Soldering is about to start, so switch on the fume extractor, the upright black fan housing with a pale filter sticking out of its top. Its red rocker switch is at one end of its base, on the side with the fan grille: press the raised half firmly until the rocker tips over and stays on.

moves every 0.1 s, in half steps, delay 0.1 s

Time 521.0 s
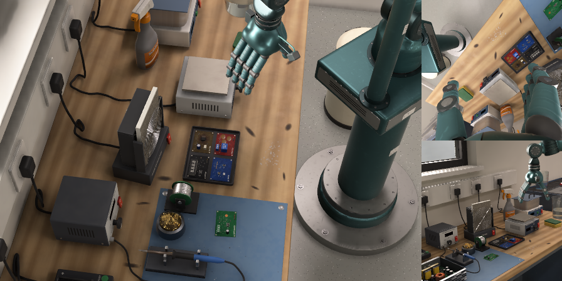C553 R532810535500600500421500439126t500424645i535574647m512574647r488574647l465574647

hold
R493506497498498504500
R483516490494496508500
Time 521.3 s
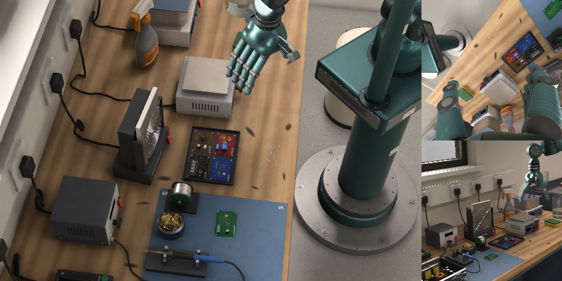C553 R531810535499600500421499439126t500424645i535574647m512574647r488574647l465574647

R463532481490492517500
R444548473486488527500
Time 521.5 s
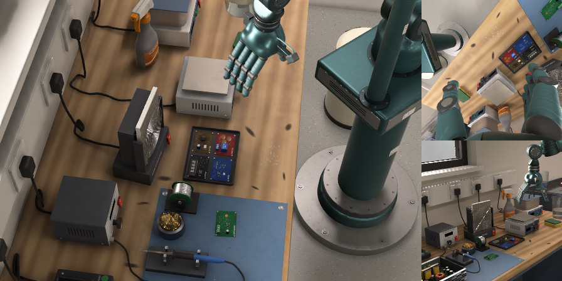C553 R528813533495600497422494437126t500424645i535574647m512574647r488574647l465574647

R432558467484484535500
R428560465484484536500
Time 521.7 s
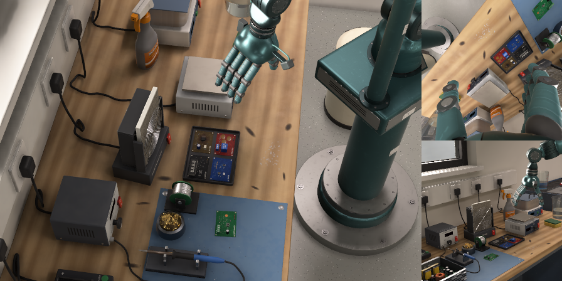C553 R522818530485598491427483434126t500424645i535574647m512574647r488574647l465574647

R427558467485484539500
R427558467486484540500
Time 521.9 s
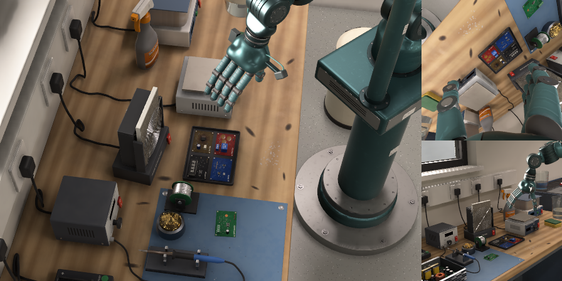C553 R514824527474595485433471432126t500424645i535574647m512574647r488574647l465574647

R433554470488482541500
R436550471491482540500
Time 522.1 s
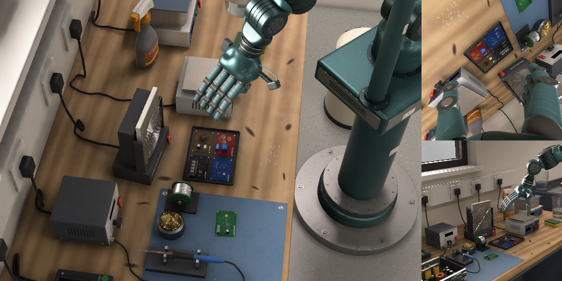C553 R507829523462590480442460429126t500424645i535574647m512574647r488574647l465574647

R442548474491482540500
R445546471493484541500
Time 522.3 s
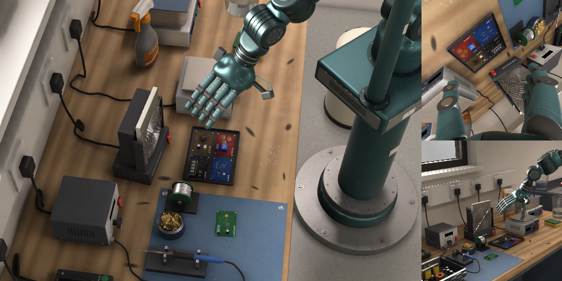C553 R501834521452584475452451427126t500424645i535574647m512574647r488574647l465574647

R451544472493484541500
R458542472495484541500
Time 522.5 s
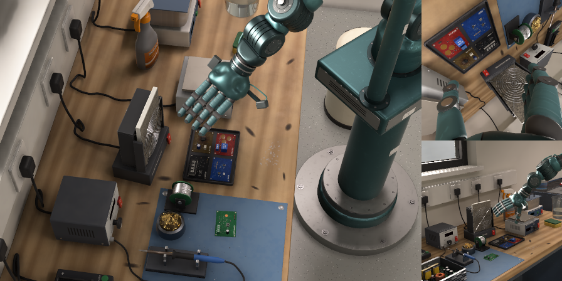C553 R496838518443577471462444426126t500424645i535574647m512574647r488574647l465574647

R463540475495484540500
R468538473496484538500
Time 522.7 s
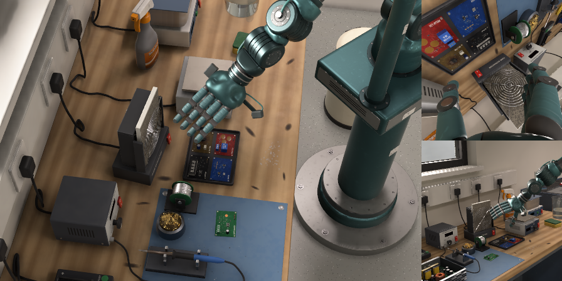C553 R492842515435568466474439425126t500424645i535574647m512574647r488574647l465574647

R476532476498486534500
R482526481498488530500
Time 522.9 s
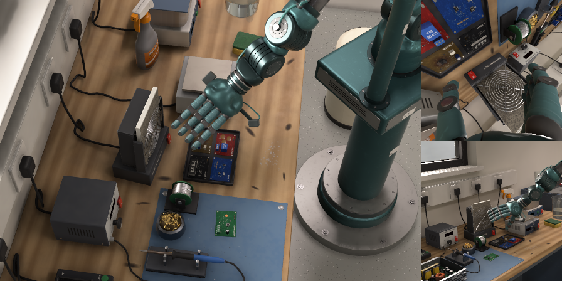C553 R489845513430560462485436425126t500424645i535574647m512574647r488574647l465574647

R489516486496492523500
R491512491497494516500
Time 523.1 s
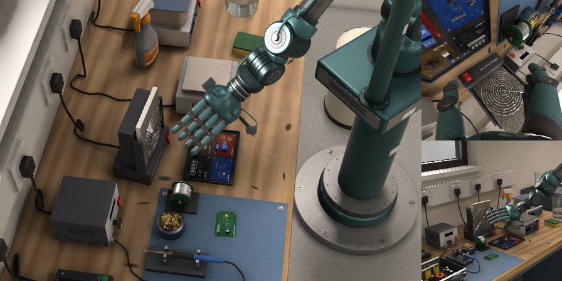C553 R488846511426554460493434425126t500424645i535574647m512574647r488574647l465574647

R496508494
R497506497499498506500
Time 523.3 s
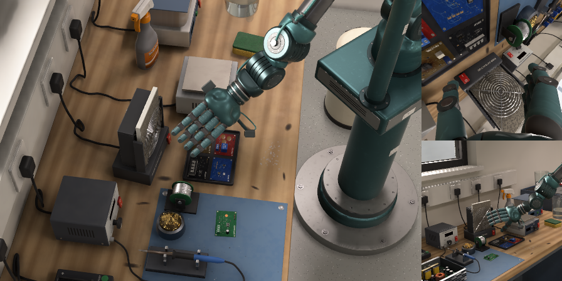C553 R487847511425551458496434425126t500424645i535574647m512574647r488574647l465574647

hold
hold
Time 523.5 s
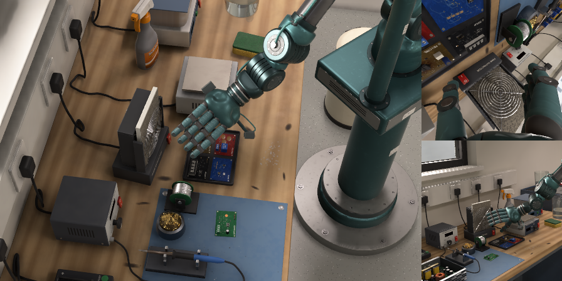C553 R487848510424550458498433425126t500424645i535574647m512574647r488574647l465574647

hold
R496502498
R481514485
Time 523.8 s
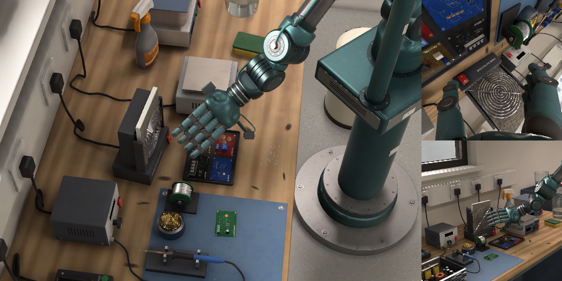C553 R487848510424550458498433425126t500424645i535574647m512574647r488574647l465574647

R465526471
R458530472
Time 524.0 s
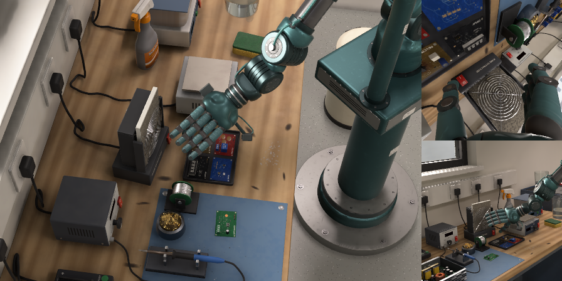C553 R484850508424550458498433425126t500424645i535574647m512574647r488574647l465574647

R463520485
R472514498
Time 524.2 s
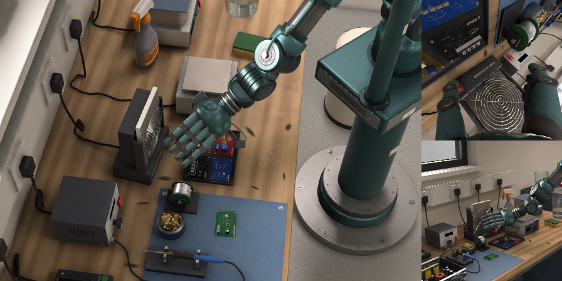C553 R480852506424550458498433425126t500424645i535574647m512574647r488574647l465574647

R482508501
R488504503
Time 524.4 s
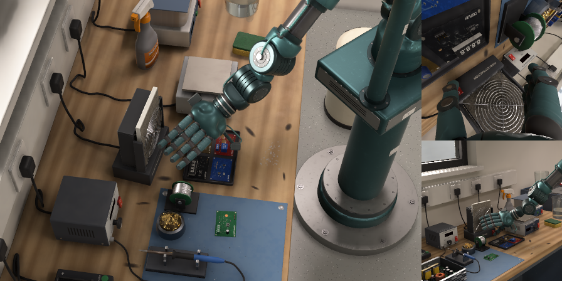C553 R478853506424550458498433425126t500424644i535574647m512574647r488574647l465574647

R489504504
R489504504
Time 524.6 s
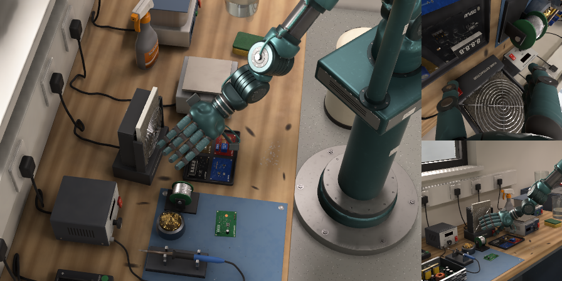C553 R477853506424550458497433426126t500424644i535574647m512574647r488574647l465574647

hold
R497500501502498501500
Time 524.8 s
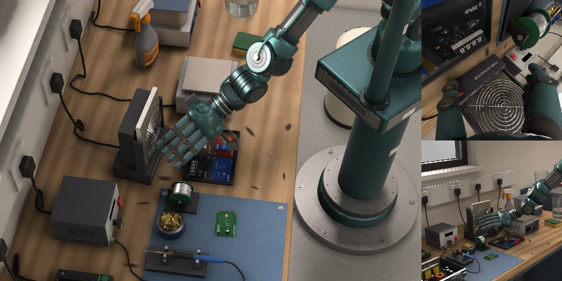C553 R477854506424550458497433426126t500423644i535574647m512574647r488574647l465574647

hold
hold
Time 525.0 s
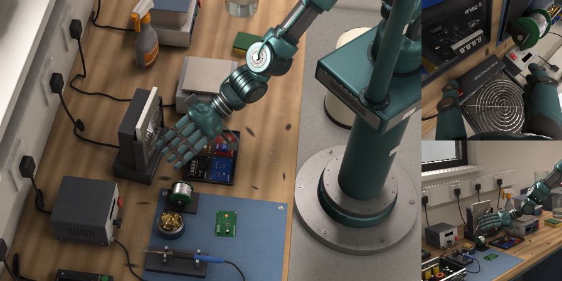C553 R477854506425551458497434425126t500424644i535574647m512574647r488574647l465574647

hold
R509496500
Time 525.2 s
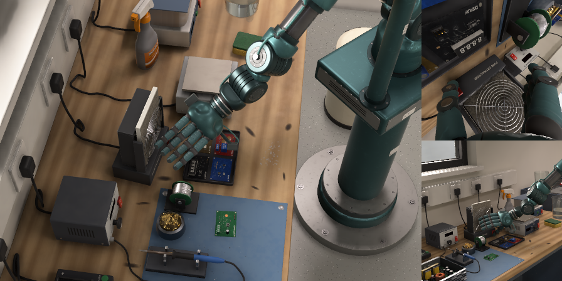C553 R477854506425551458497434425126t500424644i535574647m512574647r488574647l465574647

R524490500
R549474504
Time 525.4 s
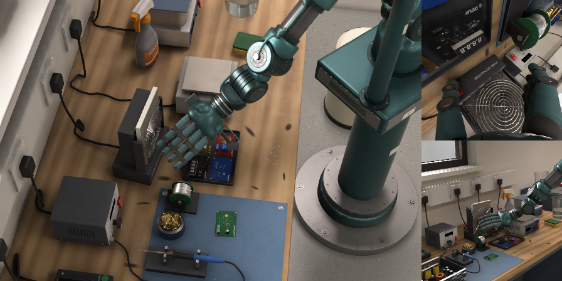C553 R479853506425550458497434425126t500424644i535574647m512574647r488574647l465574647

R564458514
R572442521
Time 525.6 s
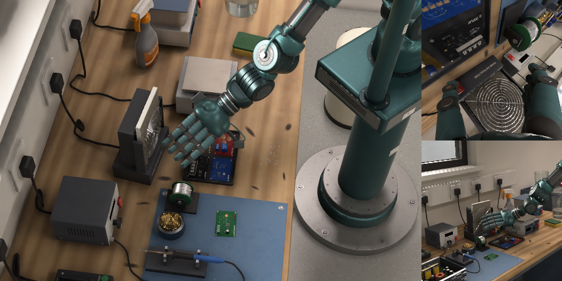C553 R485849507424550458498434425126t500424644i535574647m512574647r488574647l465574647

R565440527
R548450524
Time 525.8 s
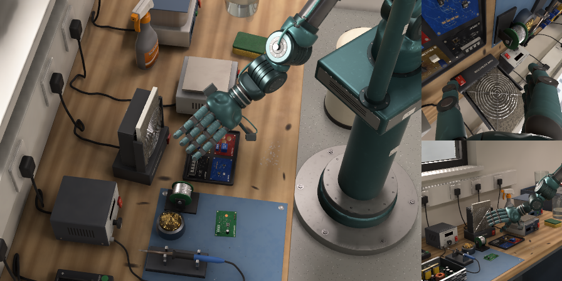C553 R491844510424550458498434425126t500424644i535574647m512574647r488574647l465574647

R531466518500502500500
R516484509
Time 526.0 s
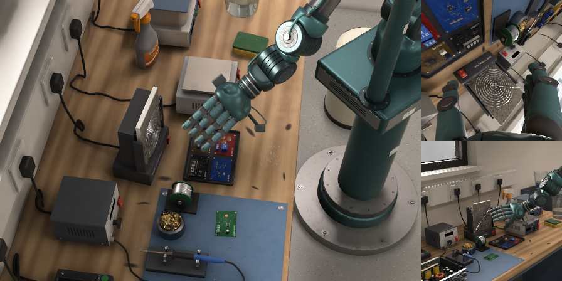C553 R495840512424550458498434425126t500424644i535574647m512574647r488574647l465574647

hold
hold
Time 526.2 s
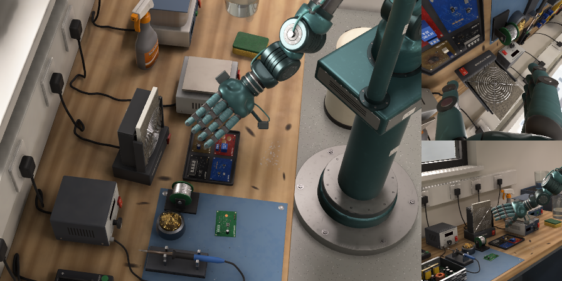C553 R496839512424550458497434425126t500424644i535574647m512574647r488574647l465574647

hold
hold
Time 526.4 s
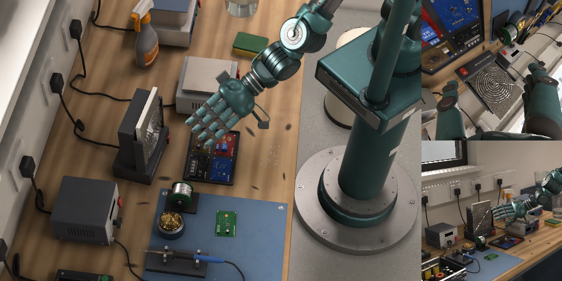C553 R496839512424550458497434425126t500424644i535574647m512574647r488574647l465574647

hold
hold
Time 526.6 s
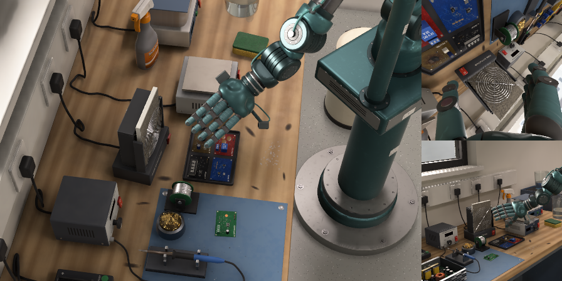C553 R496839512424550458497434425126t500424644i535574647m512574647r488574647l465574647

hold
hold
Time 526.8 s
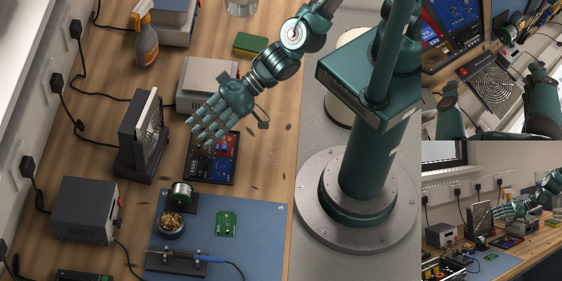C553 R496839512424550458497434425126t500424644i535574647m512574647r488574647l465574647

hold
hold
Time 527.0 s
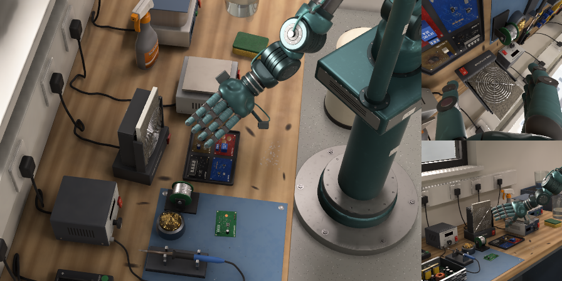C553 R496839512424550458497434425126t500424644i535574647m512574647r488574647l465574647

hold
hold
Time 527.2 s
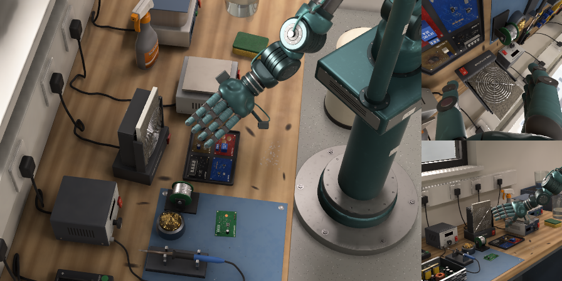C553 R496839512424550458497434425126t500424644i535574647m512574647r488574647l465574647

hold
hold
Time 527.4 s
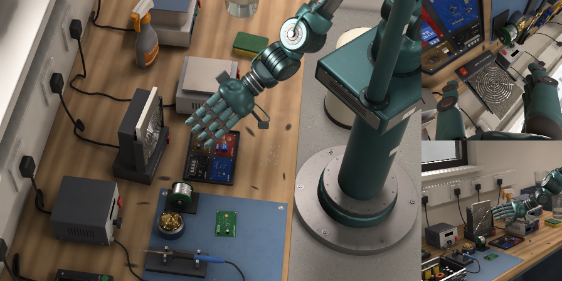C553 R496839512424550458497434425126t500424644i535574647m512574647r488574647l465574647

hold
hold
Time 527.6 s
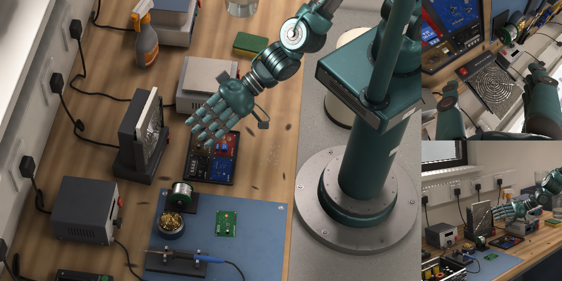C553 R496839512424550458497434425126t500424644i535574647m512574647r488574647l465574647

hold
hold
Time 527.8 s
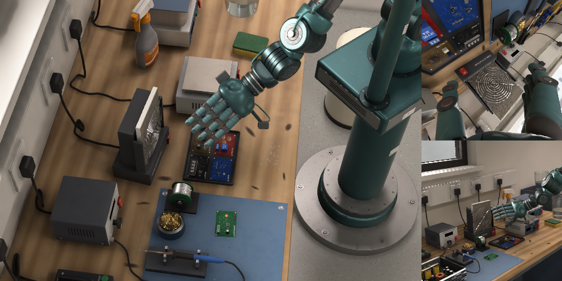C553 R496839512424550458497434425126t500424644i535574647m512574647r488574647l465574647

hold
hold
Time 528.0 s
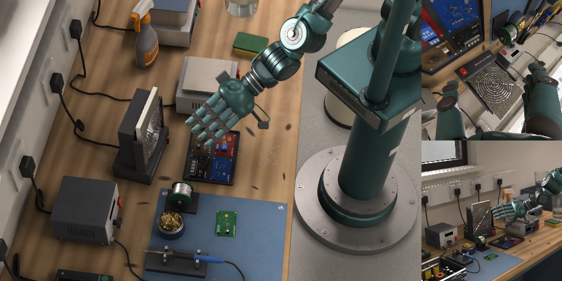C553 R496839512424550458497434425126t500424644i535574647m512574647r488574647l465574647

done
